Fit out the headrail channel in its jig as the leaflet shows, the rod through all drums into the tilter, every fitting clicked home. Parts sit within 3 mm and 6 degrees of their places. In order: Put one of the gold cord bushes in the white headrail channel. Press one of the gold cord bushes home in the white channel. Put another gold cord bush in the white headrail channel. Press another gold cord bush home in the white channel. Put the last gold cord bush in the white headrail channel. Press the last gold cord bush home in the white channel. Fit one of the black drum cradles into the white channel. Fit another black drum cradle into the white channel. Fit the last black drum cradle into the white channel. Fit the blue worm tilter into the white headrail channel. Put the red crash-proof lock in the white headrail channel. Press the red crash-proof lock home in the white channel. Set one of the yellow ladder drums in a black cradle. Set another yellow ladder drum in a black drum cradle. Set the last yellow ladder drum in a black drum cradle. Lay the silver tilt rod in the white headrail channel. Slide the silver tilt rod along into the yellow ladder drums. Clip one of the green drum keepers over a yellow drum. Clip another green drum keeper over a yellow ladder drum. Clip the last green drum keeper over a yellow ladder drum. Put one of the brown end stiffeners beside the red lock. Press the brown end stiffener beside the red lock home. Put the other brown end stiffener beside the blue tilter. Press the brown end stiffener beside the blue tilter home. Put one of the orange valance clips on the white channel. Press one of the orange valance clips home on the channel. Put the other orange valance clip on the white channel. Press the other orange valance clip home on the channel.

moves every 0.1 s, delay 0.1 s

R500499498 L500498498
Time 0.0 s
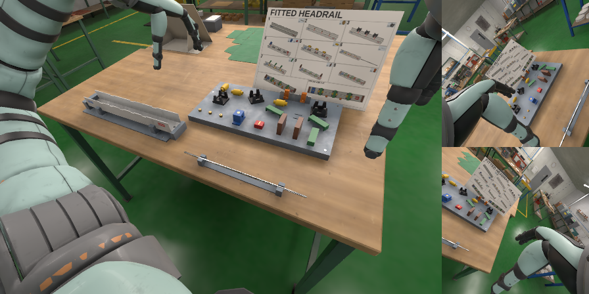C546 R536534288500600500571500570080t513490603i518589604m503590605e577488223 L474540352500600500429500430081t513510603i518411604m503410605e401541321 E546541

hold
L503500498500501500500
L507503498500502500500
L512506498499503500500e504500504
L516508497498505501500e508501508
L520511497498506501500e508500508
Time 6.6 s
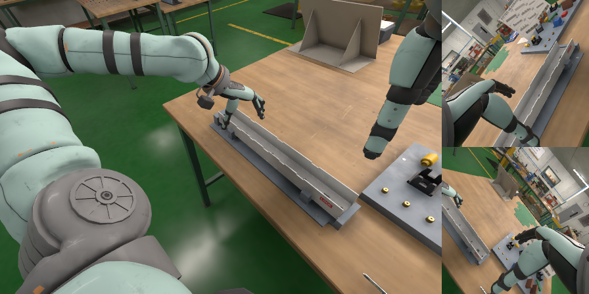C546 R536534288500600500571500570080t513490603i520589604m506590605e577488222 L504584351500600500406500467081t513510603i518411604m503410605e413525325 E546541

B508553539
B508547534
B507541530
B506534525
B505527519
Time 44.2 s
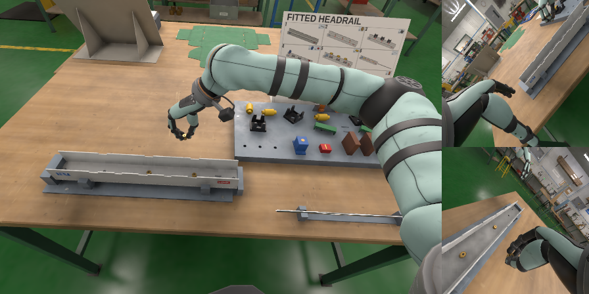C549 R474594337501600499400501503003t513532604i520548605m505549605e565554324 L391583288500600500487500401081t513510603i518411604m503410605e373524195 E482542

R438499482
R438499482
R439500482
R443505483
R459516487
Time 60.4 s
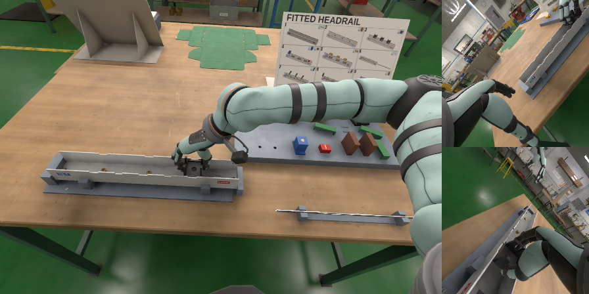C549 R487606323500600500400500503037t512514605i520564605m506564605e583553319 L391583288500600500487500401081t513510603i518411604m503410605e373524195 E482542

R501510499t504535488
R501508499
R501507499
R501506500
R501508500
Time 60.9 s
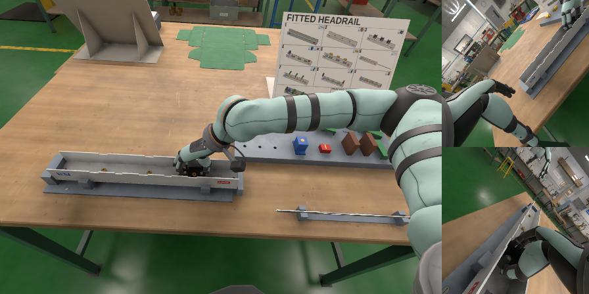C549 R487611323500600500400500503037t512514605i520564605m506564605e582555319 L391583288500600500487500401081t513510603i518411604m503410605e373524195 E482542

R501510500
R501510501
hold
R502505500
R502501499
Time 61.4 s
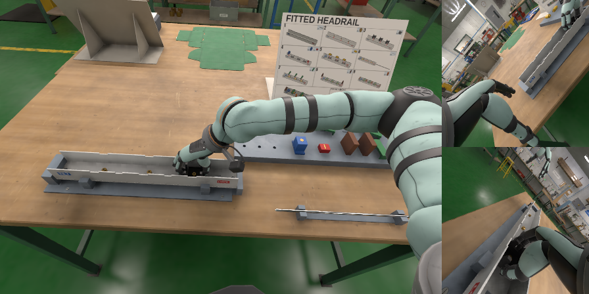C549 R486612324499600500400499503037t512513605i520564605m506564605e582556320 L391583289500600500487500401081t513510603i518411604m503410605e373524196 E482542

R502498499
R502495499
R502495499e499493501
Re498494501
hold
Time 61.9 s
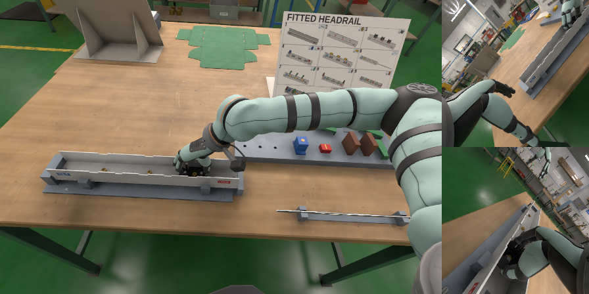C549 R487611323500600500400500503038t512514605i520564605m506564605e582553319 L391583288500600500487500401081t513510603i518411604m503410605e373524195 E482542

hold
hold
R501499499t502524494i499488497m499488496
R501500499t500506500i500497500m500497500
Rt500499500i500501500m500501500
Rt500499500i500501500m500501500
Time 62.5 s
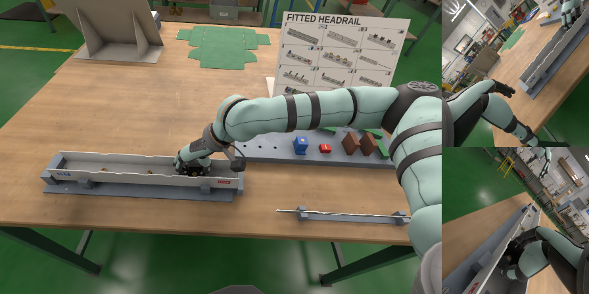C549 R487611323500600500400500503040t512512605i520565606m506565606e582554319 L391583288500600500487500401081t513510603i518411604m503410605e373524195 E482542

Rt500499500i500502500m500502500
R501496499t500498500i500502500m500502500
R501483499t500493500i500506500m500506500
R504470501t500497500i500505500m500504500
R515466511500502500500t500496500i500505500m500505500
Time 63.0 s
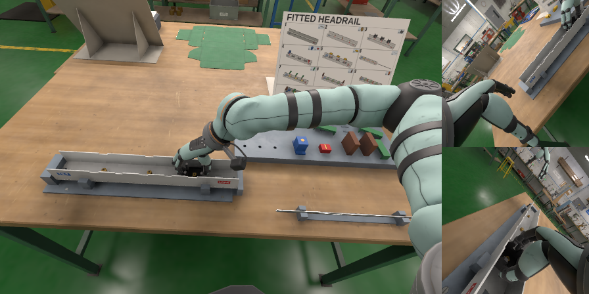C549 R487608323500600500400500503047t512509605i520568606m506568606e582552319 L391583288500600500487500401081t513510603i518411604m503410605e373524195 E482542

R529468522500505500500t500499500i500502500m500502500
R542480531500509500500
R551492537499514500500
R554498540500518500500
R554499541500520499500
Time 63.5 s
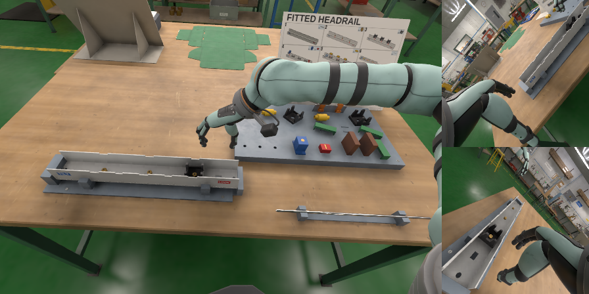C549 R507595339499600499402499521054t512506605i520573606m506572606e600542309 L391583288500600500487500401081t513510603i518411604m503410605e373524195 E482542

R553499540500520499500
R552499540501521499500
R552499540501522499500
R553499540500521500500
R553499540500520500500
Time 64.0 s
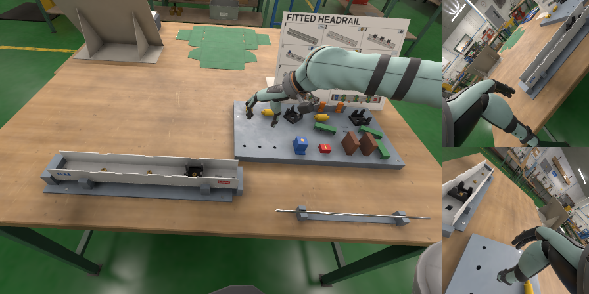C549 R537595362500600499418500558054t512506605i520573606m506572606e610539300 L391583288500600500487500401081t513510603i518411604m503410605e373524195 E482542

R551500538501518499500e502498498
R546502535501515499500
R539506530501512499500
R528513521501507499500
R516515512501503499500
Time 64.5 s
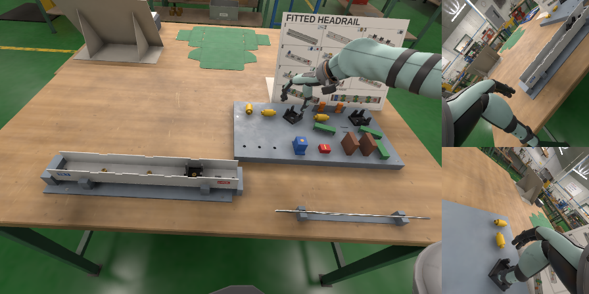C549 R562598382499600499438500578054t512506605i520573606m506572606e610542300 L391583289500600500487500401081t513510603i518411604m503410605e373524195 E482542

R507510505
hold
hold
hold
hold
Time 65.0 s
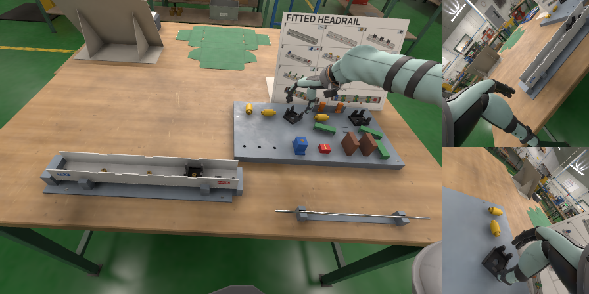C549 R565602384500600500439500579054t512506605i520573606m506572606e609543301 L391583288500600500487500401081t513510603i518411604m503410605e373524195 E482542

hold
hold
R499498499
hold
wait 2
R500507498
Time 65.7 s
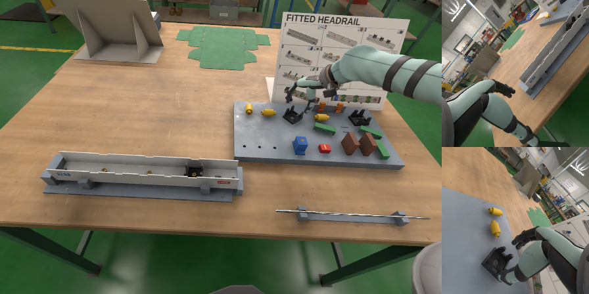C549 R564602384500600500439500579054t512506605i520573606m506572606e609543301 L391583288500600500487500401081t513510603i518411604m503410605e373524195 E482542

R500514498500501500500
R500515499
R500513499
R500510499
R500508499
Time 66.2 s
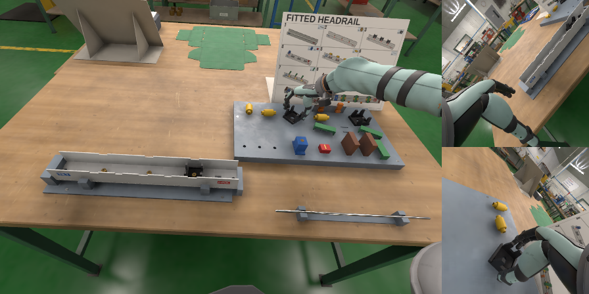C549 R564609384500600500440500580054t512506605i520573606m506572606e609546301 L391583288500600500487500401081t513510603i518411604m503410605e373524195 E482542

R500506499
R500503499
hold
R501499499
Rt501501500i500499500m500497500
Rt501503500i500496500m500495500
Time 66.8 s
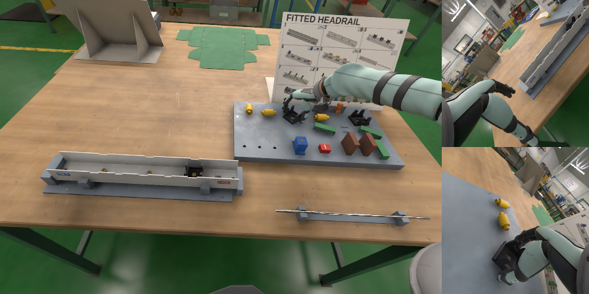C549 R564612384500600500440500580054t512506605i520572606m506572606e608548302 L391583288500600500487500401081t513510603i518411604m503410605e373524195 E482542

Rm500495500
Rt500503500i500496500m500494500
Rt500503500i500496500m500494500
Rt500503500i500495500m500494500
Rt500504500i500495500m500494500
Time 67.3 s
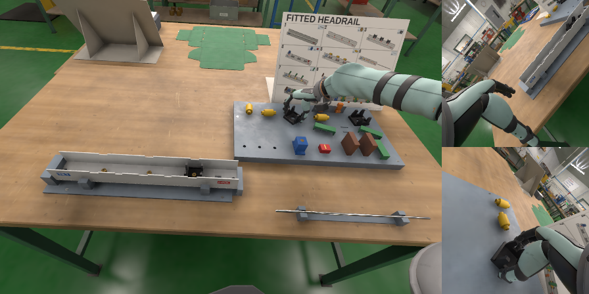C549 R564612384500600500440500580043t513509605i520566606m506564606e608548302 L391583288500600500487500401081t513510603i518411604m503410605e373524195 E482542

Rt500499500i500494500m500499500
R500499499i500494500
Rt500506499i500497499m499495498
Rt501522497i499492498m499489496
Rt503534492i498487496m499484494
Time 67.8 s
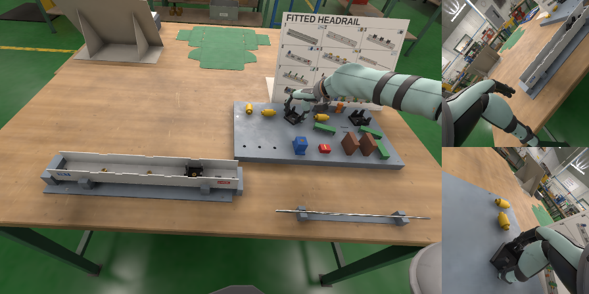C549 R564612384500600500440500580039t513509605i520561605m505561605e608548302 L391583288500600500487500401081t513510603i518411604m503410605e373524195 E482542

Rt503537490i498484496m499483494
Rt503537489i498482495m499481493
hold
Rm500481493
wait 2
R500487499
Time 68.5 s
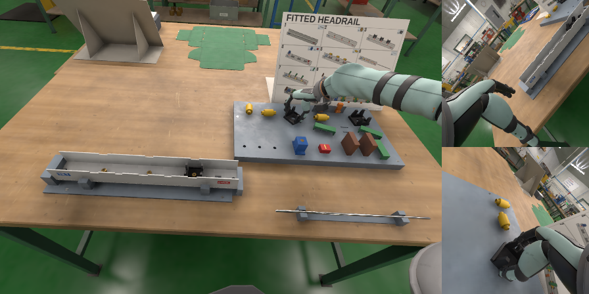C549 R564612384500600500440500580037t513511605i520561605m505561605e608548302 L391583288500600500487500401081t513510603i518411604m503410605e373524195 E482542

R498473498
R490464494500499500500
R478461489500498500500
R461471483500496500500e495487504
R448484477500493500500e491491508
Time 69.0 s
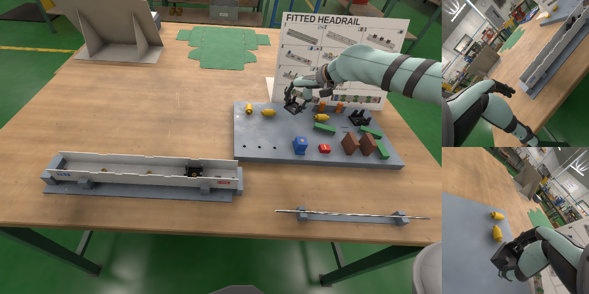C549 R557597381500600500438500578037t513511605i520561605m505561605e608540301 L391583288500600500487500401081t513510603i518411604m503410605e373524195 E482542

R443493474499490500500
R441497474499489501500
R441499474500489501500
R442499473500488501500
R442498473500487501500
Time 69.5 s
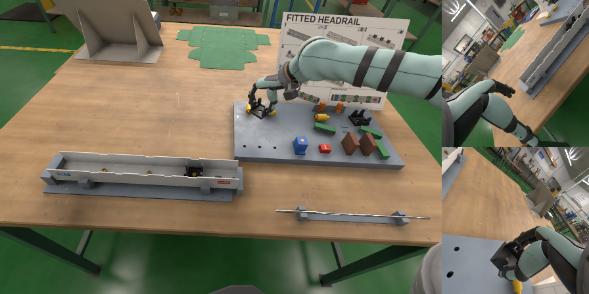C549 R525595367500600500424500565037t513511605i520561605m505561605e600541309 L391583288500600500487500401081t513510603i518411604m503410605e373524195 E482542

R442498473500486500500
R441498474500486500500e465504521
R442499474500487501500t501536489e461503520
R442498474500487501500
R442498473500486500500
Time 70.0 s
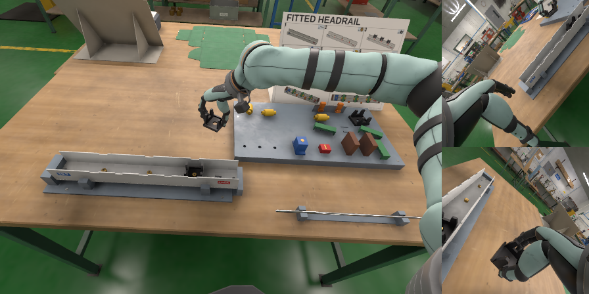C549 R492595352500600500410500543037t513511605i520561605m505561605e580543320 L391583288500600500487500401081t513510603i518411604m503410605e373524195 E482542

R442499473500486501500
R443498474500487501500
R443498474500488501500
R443498474500488501500
R444498474500489501500
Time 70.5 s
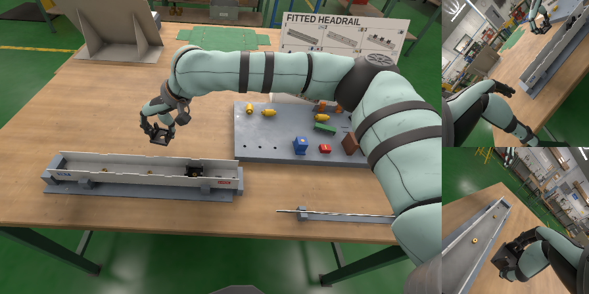C549 R459595338501600500402501519037t512511605i520561605m505561605e551547325 L391583288500600500487500401081t513510603i518411604m503410605e373524195 E482542

R446499475501491501500
R452501479501493501500
R461504482500494501500
R474509488t504536489
R486512493501499502500
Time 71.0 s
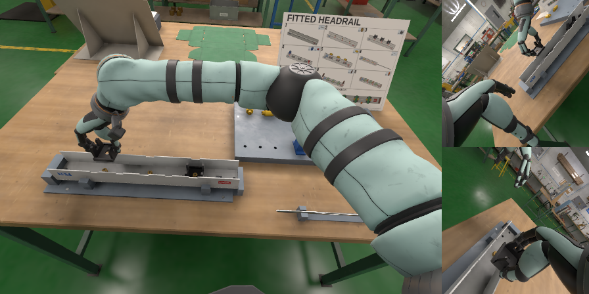C549 R434596327501600499400501504037t511511605i520561605m505561605e530549321 L392583288500600500487500401081t513510603i518411604m503410605e374524195 E482542

R495507497
R500501499
hold
hold
hold
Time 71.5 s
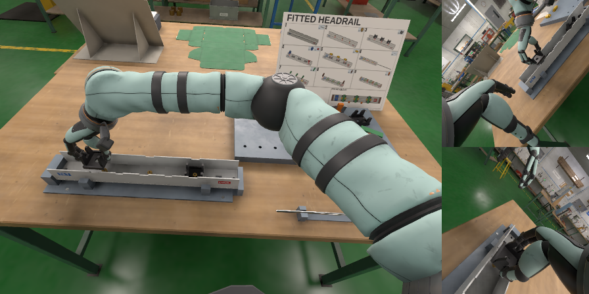C549 R429600325500600500400500503037t512511605i520561605m505561605e526552319 L392583288500600500487500401081t513510603i518411604m503410605e374524195 E482542

hold
R503498500
hold
hold
R502499499
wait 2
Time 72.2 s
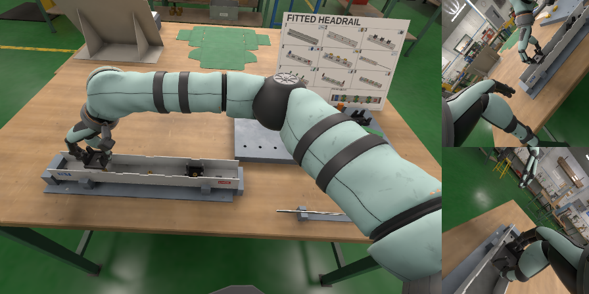C549 R430600325500600500400500503037t512511605i520561605m505561605e526552319 L392583288500600500487500401081t513510603i518411604m503410605e374524195 E482542

R500499499500499499500
R499501499501499499500
R500503499
R501505499
R501509499e498504499
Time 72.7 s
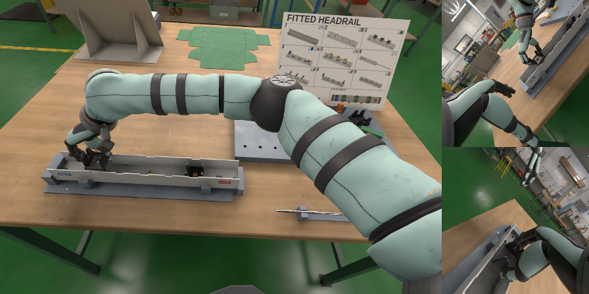C549 R429602325501600501400501502037t512511605i520561605m505561605e525553319 L392583288500600500487500401081t513510603i518411604m503410605e374524195 E482542

R502514499e498506499
R502514499
R501513499
R501511499
R501508499
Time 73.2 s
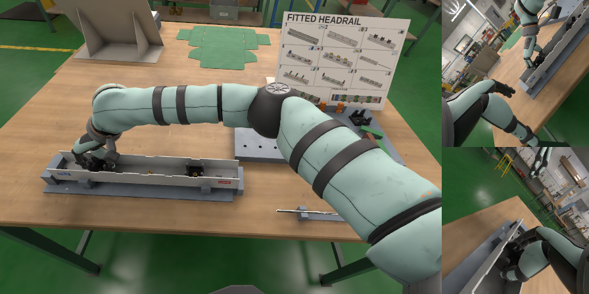C549 R429610325501600501400501502037t512511605i520561605m505561605e525557318 L392583288500600500487500401081t513510603i518411604m503410605e374524195 E482542

R501506499
R502505500
R502507500
R501510500
Rt505536489
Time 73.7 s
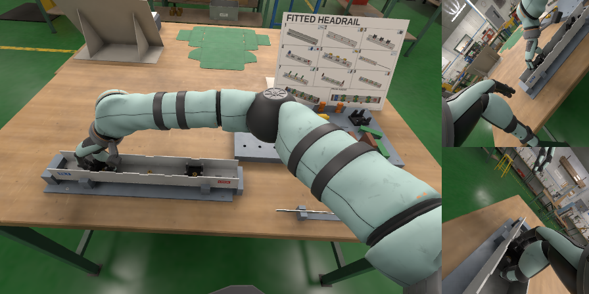C549 R429612325500600501400500502037t512510605i520561605m505560605e524558318 L391583289500600500487500401081t513510603i518411604m503410605e373524196 E482542

hold
R502504500
R502500499
R502497499
R503494499
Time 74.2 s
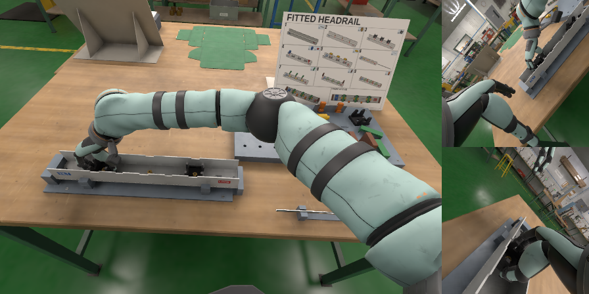C549 R429611325501600501400501502037t512510604i520560605m505560605e524558318 L392583288500600500487500401081t513510603i518411604m503410605e374524195 E482542

hold
Rt503536489i498482495
hold
R502496499
R502497499t502528494i499486497m500485495
R502498499t501510499i500495499m500495499
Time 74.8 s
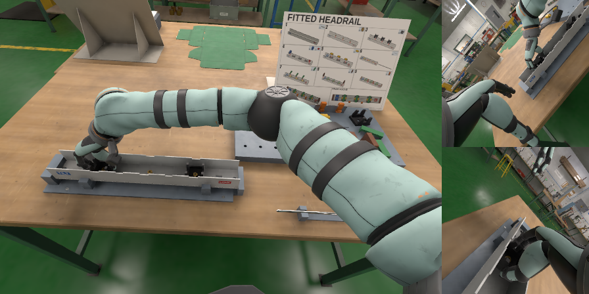C549 R429610325500600501400500502038t512510604i520561605m505561605e525558318 L392583288500600500487500401081t513510603i518411604m503410605e374524195 E482542

R502500499t500499500i500501500m500501500
Rt500499500
Rt500498500i499501500m500501500
R502497499t500498500i500502500m500502500
R502495499t500496500i500505500m500506500
